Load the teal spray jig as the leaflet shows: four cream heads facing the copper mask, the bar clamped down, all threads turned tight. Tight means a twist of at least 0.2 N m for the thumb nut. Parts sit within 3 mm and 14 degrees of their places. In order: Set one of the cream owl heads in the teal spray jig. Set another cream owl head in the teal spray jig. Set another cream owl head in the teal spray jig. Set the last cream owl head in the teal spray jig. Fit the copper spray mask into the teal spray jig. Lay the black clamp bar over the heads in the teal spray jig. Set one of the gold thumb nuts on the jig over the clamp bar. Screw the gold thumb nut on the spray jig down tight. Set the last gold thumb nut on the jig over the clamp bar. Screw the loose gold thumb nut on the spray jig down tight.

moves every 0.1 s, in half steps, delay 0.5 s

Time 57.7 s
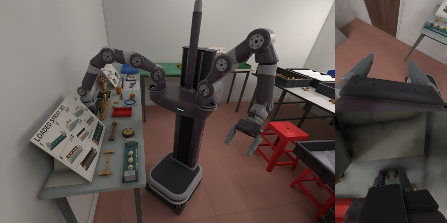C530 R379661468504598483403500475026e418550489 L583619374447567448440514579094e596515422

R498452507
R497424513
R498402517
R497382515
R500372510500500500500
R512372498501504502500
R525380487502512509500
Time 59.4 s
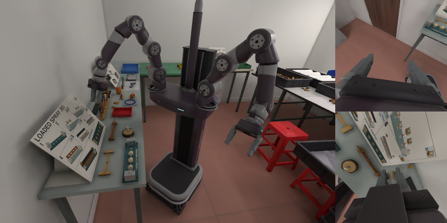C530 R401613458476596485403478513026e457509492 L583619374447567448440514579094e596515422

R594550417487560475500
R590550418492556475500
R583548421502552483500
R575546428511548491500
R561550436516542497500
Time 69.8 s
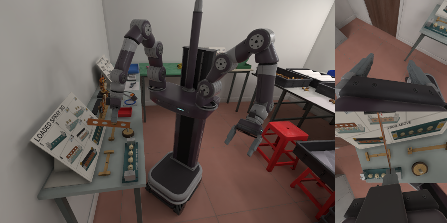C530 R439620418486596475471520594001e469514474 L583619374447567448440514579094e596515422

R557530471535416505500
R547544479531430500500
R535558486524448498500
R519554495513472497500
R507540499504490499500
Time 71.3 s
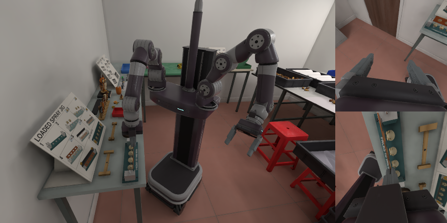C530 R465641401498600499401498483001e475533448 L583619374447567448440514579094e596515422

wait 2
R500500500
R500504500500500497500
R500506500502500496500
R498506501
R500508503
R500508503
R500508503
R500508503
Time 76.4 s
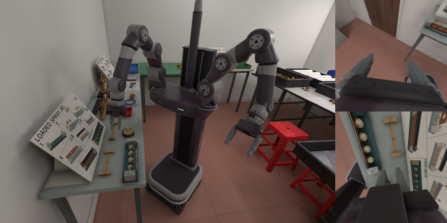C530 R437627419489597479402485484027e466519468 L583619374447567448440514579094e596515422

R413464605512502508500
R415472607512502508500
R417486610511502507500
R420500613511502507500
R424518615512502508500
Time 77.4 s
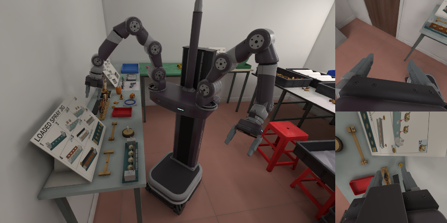C530 R390612472474596489405473483055e455511496 L583619374447567448440514579094e596515422

R457552621510502481500
R462556620508500475500
R469558619504500473500
R475560614502500475500
R483566595501500479500
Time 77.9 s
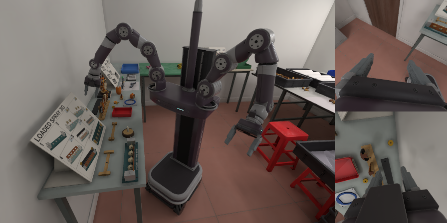C530 R374624502472596497406472482055e441519505 L583619375447567448440514579094e596515422

R488570570499500486500
R493560539501500494500
R500544516502500499500
R503522503
hold
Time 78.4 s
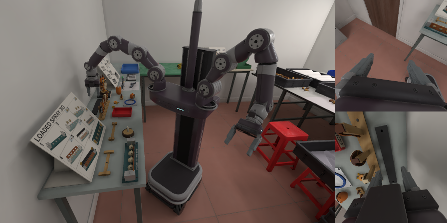C530 R364639533495600500402495481055e423537520 L583618375447567448440514579094e596515422

R500500500
hold
hold
hold
R502498499
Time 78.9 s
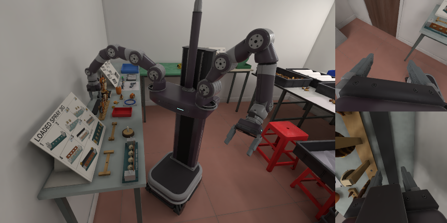C530 R363651540500600499402500481055e417551527 L583619375447567448440514579094e596515422

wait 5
R502498499
R503498497
hold
hold
hold
R500514500
R502528499502500499500
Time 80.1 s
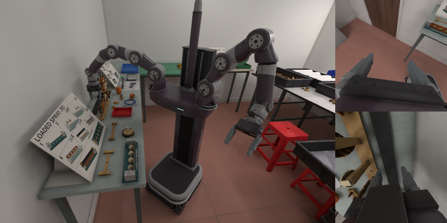C530 R363651540499600500402499481055e417551526 L583619375447567448440514579094e596515422

R502536499
R502538499
R503534500
R503526500
R503514500
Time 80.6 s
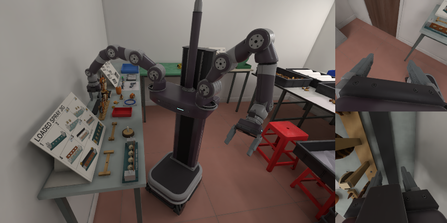C530 R363653540500600500402500481055e416552526 L583619375447567448440514579094e596515422

hold
hold
hold
R500498500500500500460
R500498500500500500460
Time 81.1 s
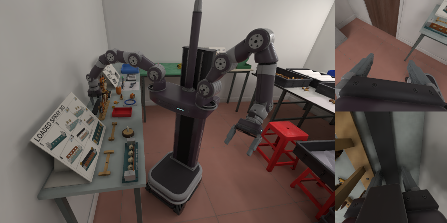C530 R364662539500600500402500481055e414559527 L583619375447567448440514579094e596515422

R500498500500500500460
R502498499500500500490
R502498499500500500490
R502498499500500500490
hold
hold
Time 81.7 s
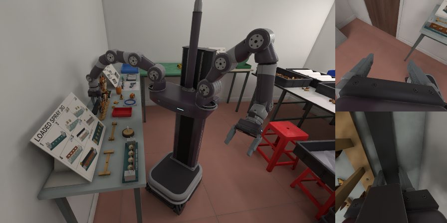C530 R364662539500600500402500481041e414559527 L583619375447567448440514579094e596515422

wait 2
R501480502
R503458500
R502434499501500504500
R500416500502500509500
R500400500502500512500
R498394501501500514500
R497402500503500516500
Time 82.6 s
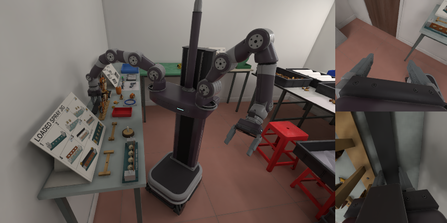C530 R363659539500600500402500481041e415558527 L582618375447567448440514579094e596515422

R497416500503500513500
R498438501502500509500
R498460501502500506500
R498480501
hold
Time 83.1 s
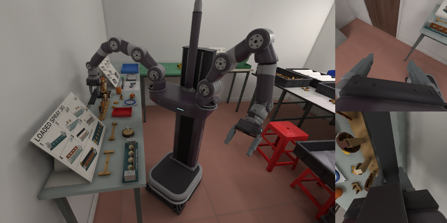C530 R363636540489599502402490481041e422540525 L583619375447567448440514579094e596515422

hold
R502498499
B500501500
R502498499498500501500 B502509501
B506523502
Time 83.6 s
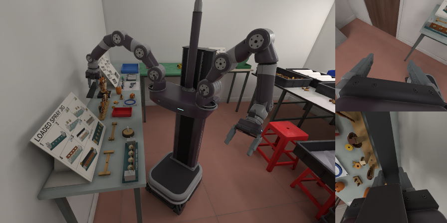C530 R363624540483598505403484480041e429530523 L583619375447567448440514579094e596515422

B509537502
B511547503
B512550504
B511546504
B509536503
B505520501
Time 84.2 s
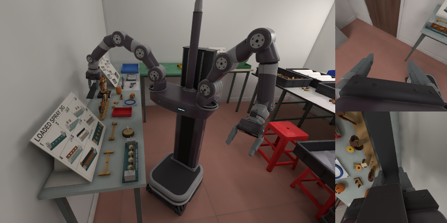C530 R364625537483599503403484480041e432530519 L585618373447567447440515579094e599516418

hold
hold
hold
hold
hold
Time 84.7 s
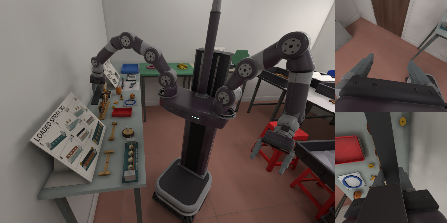C530 R382624514482598504404483479041e447530499 L604619352447567447439514578094e616515401

R503494497
hold
hold
hold
hold
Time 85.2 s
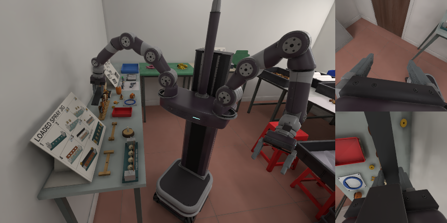C530 R381625514483598503404484479041e448530499 L604618353448567447439514578094e617515400

R507484484500500503500
R516470466501500504500
R527462441501500507500
R538462417498500510500
R548470398495500512500
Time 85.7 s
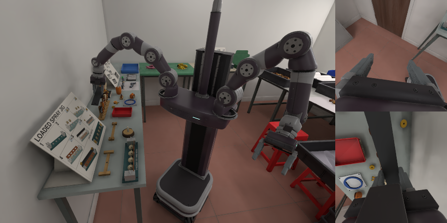C530 R382624514483598504404484479041e448530498 L604618352448567447439514578094e617515400

R555484387493500514500
R561496385490500510500
R565504384488498505500
R569508386487498500500
R573512388487498497500
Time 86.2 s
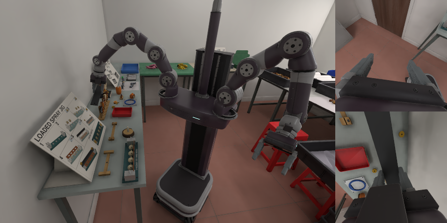C530 R387617502476597504405478479041e456522492 L604618352448567447439514578094e617515400

R577514389488498495500
R578516391486498493500
R577520392486498493500
R576522391486498493500
R576526391487500490500
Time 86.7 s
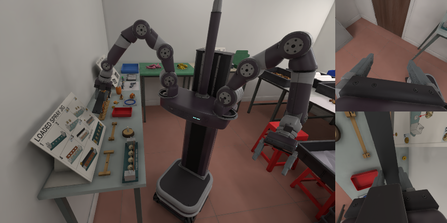C530 R403617472468595497407468481041e470513480 L604619352448567447439514578094e617515400

R576528391488500489500
R577532392496498485500
R577532392502498480500
R577534395510500474500
R575536402518500472500
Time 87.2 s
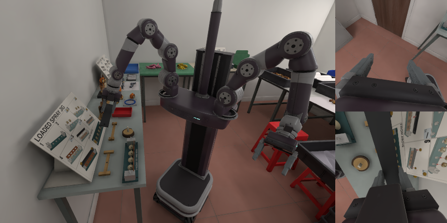C530 R422621446471595489406470483041e478512470 L604619352448567447439514578094e617515400

R560548419518500475500
R544556443513500481500
R524552470507500489500
R511540488
R503520500
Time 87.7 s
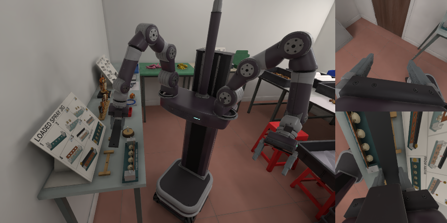C530 R444630415486598489402484484041e479518453 L604619352448567447439514578094e617515400

R500504503
hold
hold
hold
hold
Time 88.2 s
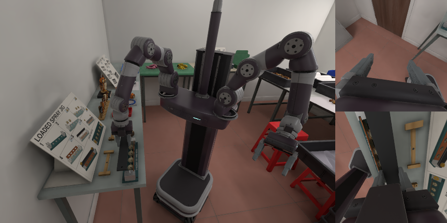C530 R454642401499600501401500484041e476530437 L604619352448567447439514578094e617515400

R500500503
hold
hold
hold
hold
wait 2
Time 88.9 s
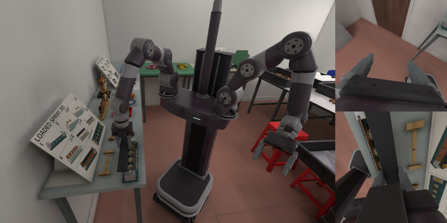C530 R454644401500600500401500484041e476531436 L604619352448567447439514578094e617515400

hold
R500498503
R501498504
R505498503
R510498502
R511498504500500500500
R511498504
R511500504
R511500504502500499500
R511500504
R511498504
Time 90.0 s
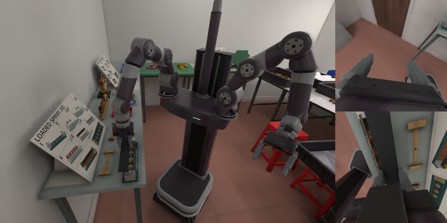C530 R455644402499600500401500484041e477530436 L604619352448567447439514578094e617515400

R509498505
R509500505
R511500504
R510500502
R504504502
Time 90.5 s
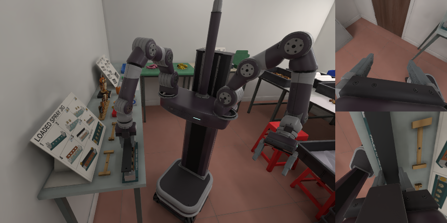C530 R458644402500600501401500484041e478530436 L604619352448567447439514578094e617515400

R500508503
R500510503
R500508503
R500508503
R498508501
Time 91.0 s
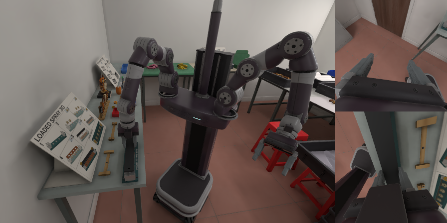C530 R461645402500600501401500484041e480530436 L604619352448567447439514578094e617515400

R498508501
R498508501
R500508503
R500508503
R501508502
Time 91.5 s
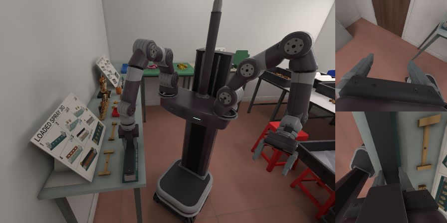C530 R461648403500600502401500484041e479531435 L604619352448567447439514578094e617515400

R501506502
hold
R498498501
R500498503
hold
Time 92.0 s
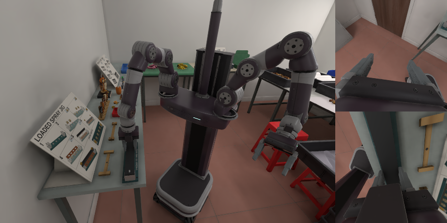C530 R461650402500600501401500483041e478533433 L604619352448567447439514578094e617515400

hold
hold
hold
R500500503500500500511
hold
hold
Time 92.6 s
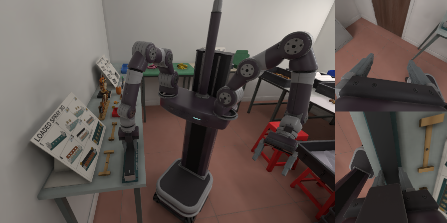C530 R461650402500600501401500484041e478533433 L604619352448567447439514578094e617515400

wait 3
R498474504500502500500
R494448505498504501500
R473426515492516506500
R450414528485530513496
R420418545474546516500
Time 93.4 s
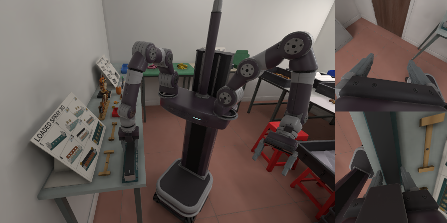C530 R461651402500600501401500484052e478534433 L604619352448567447439514578094e617515400

R398430559469560516496
R388438569472566513500
R389440576479566509496
R392444579487566506500
R393448584490566503500
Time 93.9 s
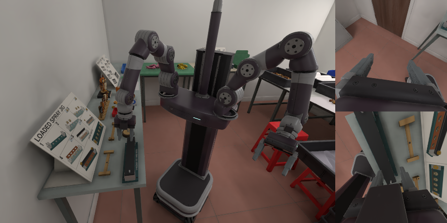C530 R453634406493599493400493500048e480523443 L605619352448567447439514578094e617515400

R393454591490564500500
R394456595492562499500
R398460600494562499500
R401464603494560502500
R405470608495558504500
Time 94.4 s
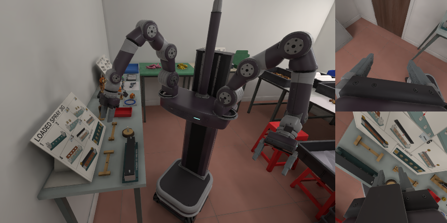C530 R424618425476595482419491558040e478514462 L604619352448567447439514578094e617515400

R408476612498556504500
R414494613499554508500
R423518608499550511500
R441562588499538511500
R457602564500526510500
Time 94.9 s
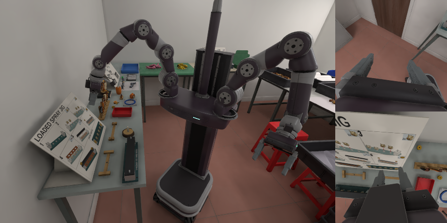C530 R397607450469594490463498593040e471513472 L604619352448567447439514578094e617515400

R466626541501516507500
R472632523499510506500
R469622513
R465604508
R470576504
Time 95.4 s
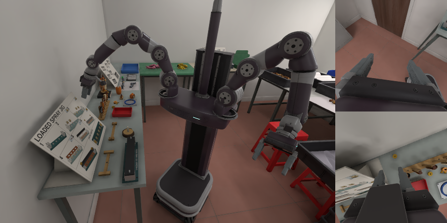C530 R378614476461592502504499600040e458520480 L604619352448567447439514578094e617515400

R480548504
R490522503
hold
hold
hold
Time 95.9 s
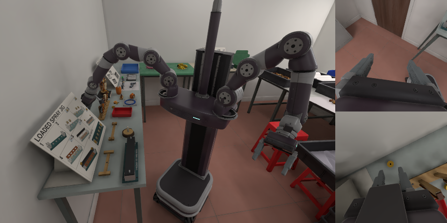C530 R369645481459591505511499599040e442541481 L604619352448567447439514578094e617515400

hold
R502498499
hold
hold
hold
hold
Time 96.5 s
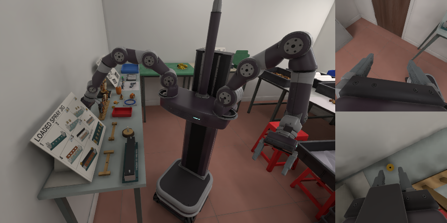C530 R367650482459591505511499599040e439548481 L604619352448567447439514578094e617515400

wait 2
R494512499
R487526497498498501500
R483536498
R482536500
R486532501
R488524502
hold
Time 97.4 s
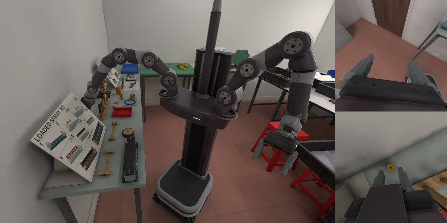C530 R366651481458591505511499599040e438549481 L604619352448567447439514578094e617515400

hold
R503498500
hold
hold
R500498500500500500460
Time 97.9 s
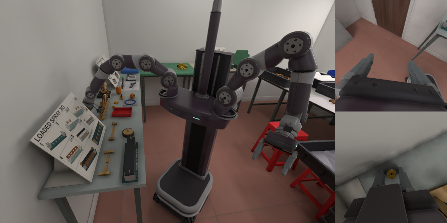C530 R362660481458591504510500600040e434558481 L604619352448567447439514578094e617515400

hold
hold
R501498502
hold
hold
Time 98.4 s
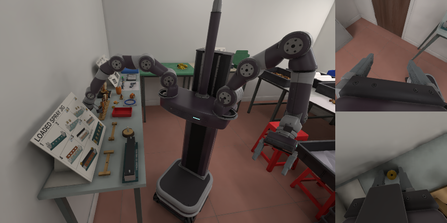C530 R362660481458591504510500600040e434558481 L604619352448567447439514578094e617515400

hold
R503480503
R507458505
R514434504500500497500
R524416501498500494500
R534402498496500493500
R543400498495500491500
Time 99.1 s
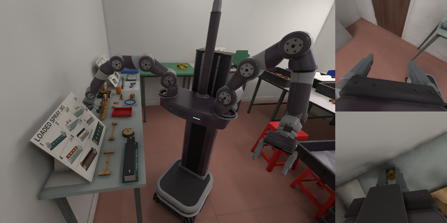C530 R362660481458591504510500600024e434558481 L604619352448567447439514578094e617515400

R541406500495500491500
R536420499495500491500
R526442500496498493500
R518462500
R508480501500500497500
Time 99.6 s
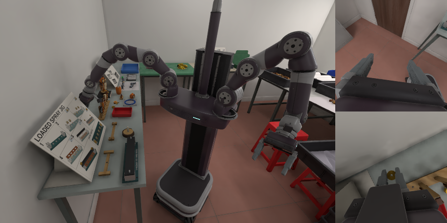C530 R367640481461592503510501600024e440542482 L604619352448567447439514578094e617515400

R503492500
hold
hold
B499504500
B498516500
